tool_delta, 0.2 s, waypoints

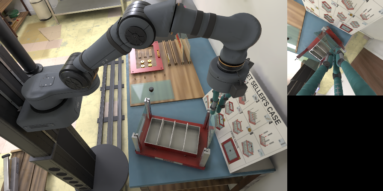R 193 554 368, -1 100 -3, 96 0 -28, 9. Base. Camera 875, -8 77 63, 99 10 0

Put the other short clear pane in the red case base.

R503500505500498500491
